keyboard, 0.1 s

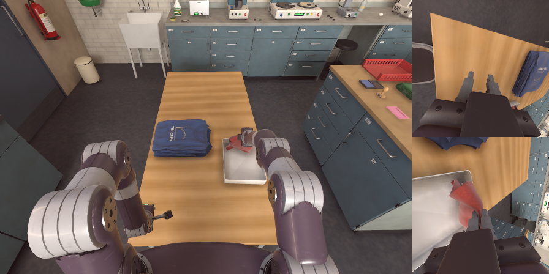R 209 783 705, 2 72 69, 3 -69 72, 9. L -235 827 297, -8 88 47, 1 -47 88, 31. Base. Head 0 48. Camera 1761, 0 74 67, 100 0 0

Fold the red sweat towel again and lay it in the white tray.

R> a1 x4
